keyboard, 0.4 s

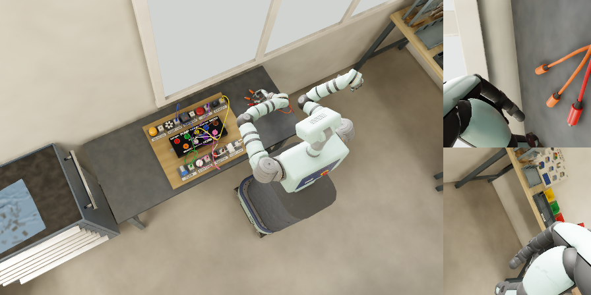R 896 1636 960, 16 97 -20, 79 0 61, 11, tips 13 23 104, 13 55 105, 5 37 62. L 337 1793 959, -69 71 -11, 15 -1 -99, 11, tips 13 -23 104, 13 -56 105, 5 -36 62. Base. Camera 2694, 7 94 33, 100 -7 0

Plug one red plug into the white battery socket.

L> f20 e1 j1 x1
